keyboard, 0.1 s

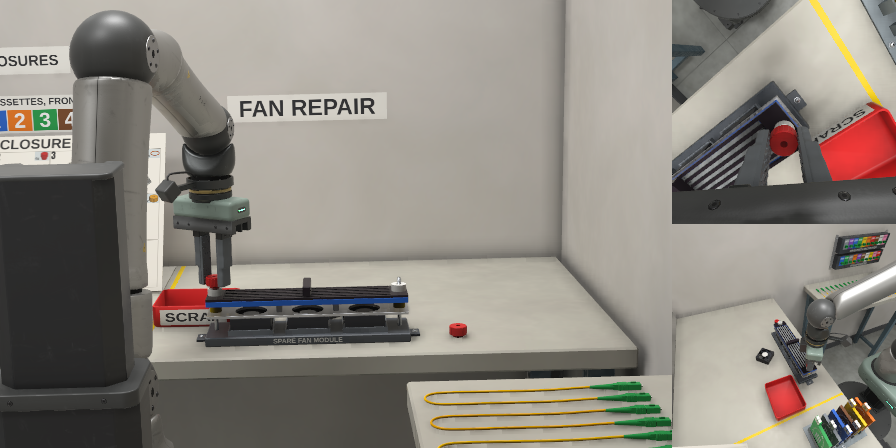R -191 405 1626, 0 100 0, -85 0 53, 25. Camera 501, 0 20 98, 100 2 0

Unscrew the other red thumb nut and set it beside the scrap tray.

> q11 x11
